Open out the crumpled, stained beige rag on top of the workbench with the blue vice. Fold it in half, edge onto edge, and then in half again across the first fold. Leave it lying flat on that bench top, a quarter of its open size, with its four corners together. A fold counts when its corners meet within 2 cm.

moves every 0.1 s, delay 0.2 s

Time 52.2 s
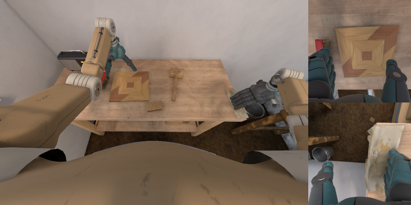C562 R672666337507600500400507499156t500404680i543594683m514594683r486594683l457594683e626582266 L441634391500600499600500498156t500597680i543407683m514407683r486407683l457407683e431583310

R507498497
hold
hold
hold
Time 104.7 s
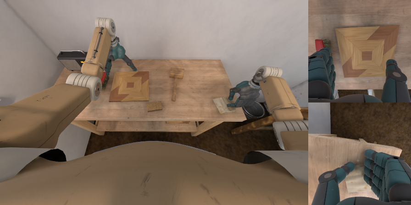C562 R645666339500600496512496401028t500471680i543525683m514525683r486525683l457525683e621590262 L441634391500600499600500498156t500597680i543407683m514407683r486407683l457407683e431583309

hold
Rr500501501
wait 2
R499500498501500500500r500501501
R499500498503500500500
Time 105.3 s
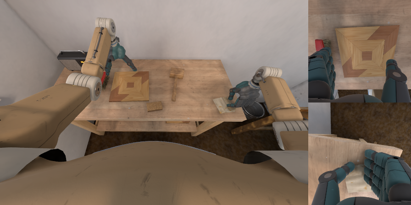C562 R645666339500600496512496401028t500471680i543525683m514525683r486525683l457525683e621591262 L441634391500600499600500498156t500597680i543407683m514407683r486407683l457407683e431583310

hold
hold
R499500498501501500500
hold
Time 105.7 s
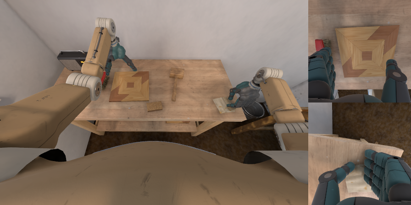C562 R645666339500600498512499401028t500471680i543525683m514525683r486525683l457525683e622591260 L441634391500600499600500498156t500597680i543407683m514407683r486407683l457407683e431583310

Rr500502501
hold
hold
R499500499500500499500
R499500499499500499500
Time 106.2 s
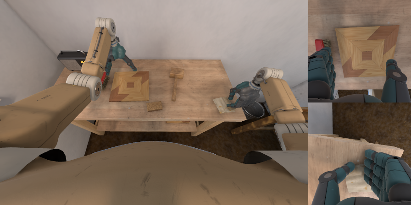C562 R645666339500600499512499401028t500471680i543525683m514525683r486525683l457525683e622591260 L441634391500600499600500498156t500597680i543407683m514407683r486407683l457407683e431583310

Rl500501501
hold
R499499498500500500500
Rr500502501
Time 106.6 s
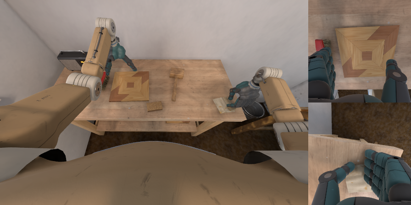C562 R645666339500600497512497401028t500471680i543525683m514525683r486525683l457525683e621591261 L441634391500600499600500498156t500597680i543407683m514407683r486407683l457407683e431583310

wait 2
R499500498
hold
R499499498499500500500
hold
R498500498500500499500
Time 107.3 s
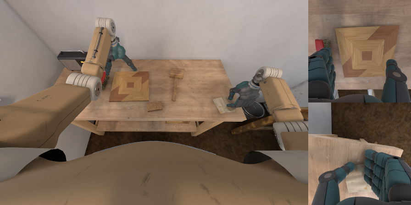C562 R645666339500600497512497401028t500471680i543526683m514526683r486526683l457526683e621591261 L441634391500600499600500498156t500597680i543407683m514407683r486407683l457407683e431583310

hold
hold
R499500498t500497500i500503500m500503500r500504501l500503500
Rt500491500i500507500m500507500r500510501l500507500
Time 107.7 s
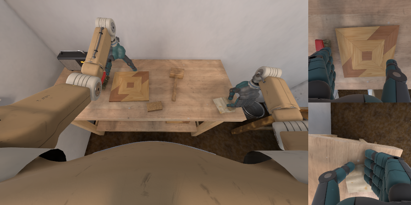C562 R645666339501600496512496401028t500471680i543526684m514526684r486526684l457526684e621591262 L441634391500600499600500498156t500597680i543407683m514407683r486407683l457407683e431583310

Rt500490500r500511501
Rt500490500r500510501
Rt500491500r500508501
Rl500501500
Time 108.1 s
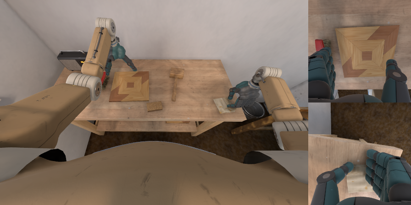C562 R645666339501600496512496401039t500466680i543532684m514532684r486532684l457532684e621591262 L441634391500600499600500498156t500597680i543407683m514407683r486407683l457407683e431583310

Rt500495500
Rt500497500r500503500l500499500
Rt500504499i500498499m500498499r500499499l500498499
Rt500510498i500496499m500496499r500496499l500496499
Rt500515497i500494499m500494499r500494499l500494499
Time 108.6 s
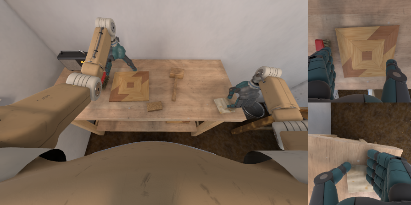C562 R645666339501600496512496401046t500461680i543533684m514533684r486533684l457533684e621591262 L441634391500600499600500498156t500597680i543407683m514407683r486407683l457407683e431583310

Rt500513497
Rt500508499
Rt500502500i500497500m500497500r500497500l500497500
Rt500499501
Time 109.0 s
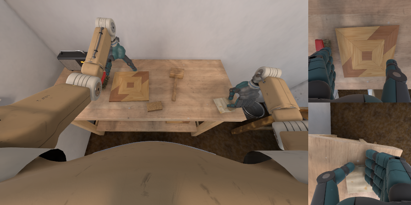C562 R645667339501600496512496401029t500473677i543528683m514528683r486528683l457528683e621591262 L441634391500600499600500498156t500597680i543407683m514407683r486407683l457407683e431583310

Rt500497502i500500501m500500501r500500501l500500501
R499499497t500493502i500505501m500505501r500505501l500505501
R499499496500500500500t500488502i500510501m500510501r500510501l500510501
Rt500486502i500512501m500512501r500512501l500512501
Rt500487501r500511500l500511500
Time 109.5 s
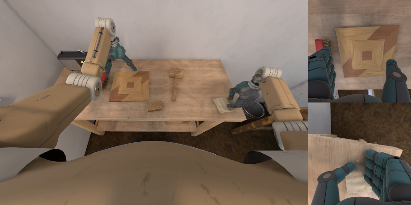C562 R645666339501600496512496401032t500470679i543528683m514528683r486528683l457528683e621591262 L441634391500600499600500498156t500597680i543407683m514407683r486407683l457407683e431583310

Rt500488501r500508500l500507500
Rt500489501r500506500l500503500
Rt500491501i500501500m500501500r500505500l500501500
Rt500492501
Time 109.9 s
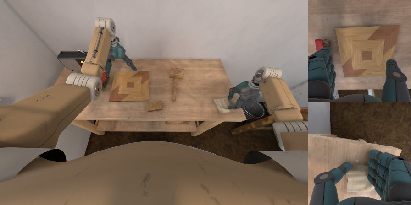C562 R645666339500600496512496401052t500460680i543538684m514538684r486538684l457539684e621591262 L441634391500600499600500498156t500597680i543407683m514407683r486407683l457407683e431583310

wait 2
Rt500499500i500499500m500499500r500501500l500499500
Rt500505500i500498500m500498500r500498500l500498500
R499496498t500510498i500496499m500496499r500496499l500496499
R499484498t500511498i500495499m500495499r500495499l500495499
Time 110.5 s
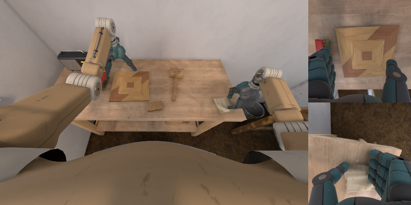C562 R645666339500600496512496401058t500455680i543539684m514539684r486539684l457539684e621591261 L441634391500600499600500498156t500597680i543407683m514407683r486407683l457407683e431583310

R497472498
R490466497t500497501i500501501m500501501r500501501l500501501
R479468496500501500500t500494502i500504501m500504501r500504501l500504501
R470472495501502500500
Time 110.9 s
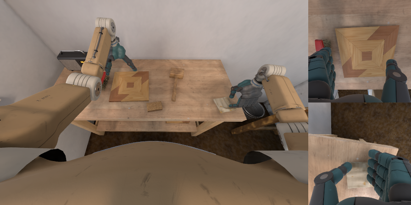C562 R644660338501600496512496401045t500464679i543535683m514535683r486535683l457535683e623589260 L441634391500600499600500498156t500597680i543407683m514407683r486407683l457407683e430583309

R479484496501501501500t500496501
R492494498
hold
R498497498500500500500
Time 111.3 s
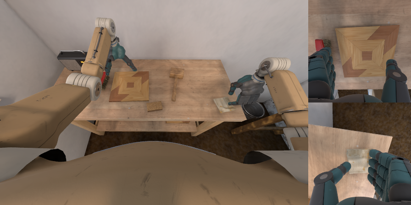C562 R636650337501600498510498401053t500459681i543539684m514539684r486539684l457539684e626588256 L441634391500600499600500498156t500597680i543407683m514407683r486407683l457407683e431583310

R486490496
R472481495501501500500 L498498497
R465477495502501501500
R467479494502501501500
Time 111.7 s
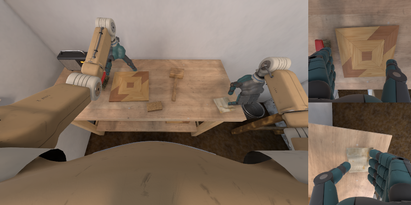C562 R633649337501600497510497401054t500459681i543539684m514539684r486539684l457539684e625588255 L441634391500600499600500498156t500597680i543407683m514407683r486407683l457407683e430583309

R479486496
hold
hold
hold
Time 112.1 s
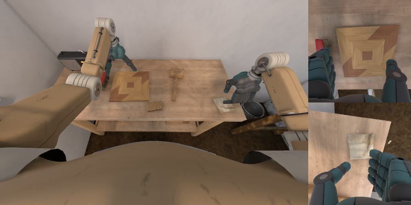C562 R621641336501600500509500400054t500459681i543539684m514539684r486539684l457539684e626589253 L441634391500600499600500498156t500597680i543407683m514407683r486407683l457407683e431583310

R509501504500499500500t500498500i500502500m500502500r500502500l500502500
R519505510500498500500t500492500i500507500m500507500r500507500l500507500
R524507512500498500500t500487500i500512500m500512500r500512500l500512500
R525507512500498500500t500483500i500516500m500516500r500516500l500516500
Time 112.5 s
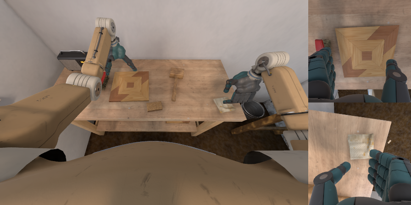C562 R623641337500600500510500400055t500458681i543539684m514539684r486539684l457539684e625589254 L441634391500600499600500498156t500597680i543407683m514407683r486407683l457407683e431583310

R524507511501497500500t500481500i500518500m500518500r500518500l500518500
R522508510502497500500t500479500i500519500m500519500r500519500l500519500
R519512508503498499500t500479500i500519500m500519500r500519500l500519500
R515516507504498499500t500479500i500517500m500517500r500517500l500517500
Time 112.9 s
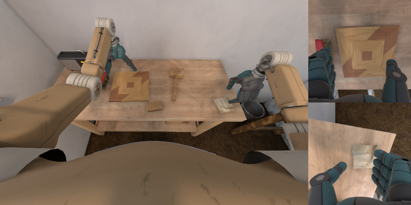C562 R633646342499600499514499401085t500444681i543555684m514555684r486555684l457555684e625587260 L441634391500600499600500498156t500597680i543407683m514407683r486407683l457407683e431583309

R511521505506498500500t500482500i500514500m500514500r500514500l500514500
R508523503507498500500t500479499i500518499m500518499r500518499l500518499
R504521501t500482499i500510501m500510501r500510501l500510501
R500516499t500487499i500506501m500506501r500506501l500506501
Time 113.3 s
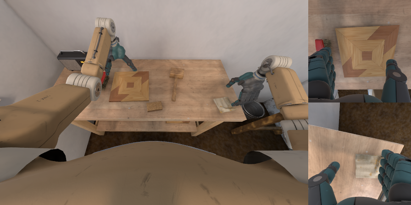C562 R641653346498600504517505402129t500422681i543577684m514577684r486577684l457577684e624587262 L441634390500600499600500498156t500597680i543407683m514407683r486407683l457407683e430583309

R498511499t500494500i500507500m500507500r500507500l500507500
R498507499t500498500i500506499m500506499r500506499l500506499
R498502501
R498499503
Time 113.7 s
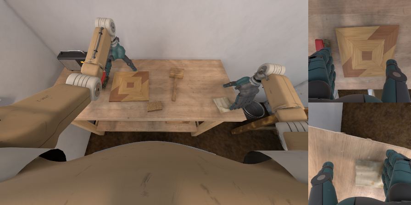C562 R642662347498600508518508402156t500404680i543589685m514589685r486589685l457589685e622590261 L441634391500600499600500498156t500597680i543407683m514407683r486407683l457407683e430583309

R498497504
R498497504
R498498502
hold
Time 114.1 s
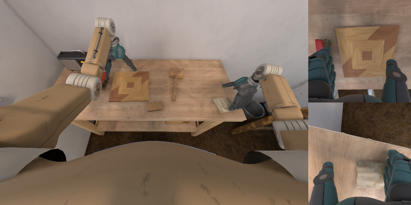C562 R642663349498600508518508402156t500404681i543593684m514593684r486593684l457593684e621590263 L441634391500600499600500498156t500597680i543407683m514407683r486407683l457407683e430583309

hold
hold
R499483499
R498469498
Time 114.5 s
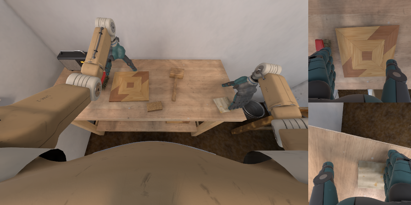C562 R641663350498600508518508402156t500404681i543593684m514593684r486593684l457593684e620590264 L441634390500600499600500498156t500597680i543407683m514407683r486407683l457407683e430583309

R493463497499501500500
R486466494
R477466492497502500500
R470466490496503500500
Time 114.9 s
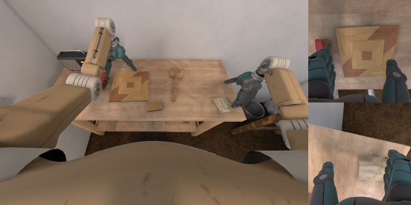C562 R639651349498600507517508402156t500404681i543593684m514593684r486593684l457593684e623587262 L441634390500600499600500498156t500597680i543407683m514407683r486407683l457407683e430583309

R467465490495503500500
R469468490495503500500
R480480493497502500500
hold
